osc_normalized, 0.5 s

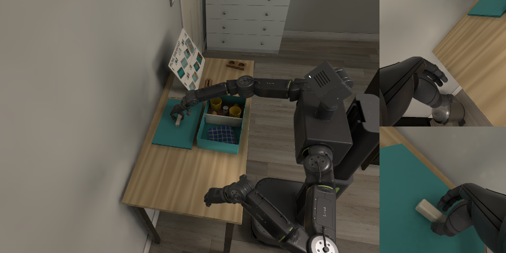R 747 -199 44, 0 0 -100, 100 -1 0, 31, tips 13 17 104, 20 61 105, 6 61 105, -8 33 56, -18 33 50. L 445 339 188, 0 0 -100, -99 14 0, 26, tips 13 -20 105, 18 -58 106, 4 -58 105, -11 -58 102, -23 -60 92. Base. Camera 388 784 1229, 18 -61 -77, -98 -20 -7

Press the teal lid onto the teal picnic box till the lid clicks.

[0.000, -0.004, -0.045, 0.000, 0.000, 0.000, 0.60, 0.001, 0.026, 0.000, 0.000, -0.045, 0.000, 0.000, -0.035, 0.000, 0.000, 0.000, 0.000, 0.000, 0.000, 0.000, 0.000, 0.000, 0.000, 0.000, 0.000, 0.000, 0.37, 0.000, 0.000, 0.000, 0.000, 0.000, 0.000, 0.000, 0.000, 0.000, 0.000, 0.000, 0.000, 0.000, 0.000, 0.000, 0.000, 0.000, 0.000]
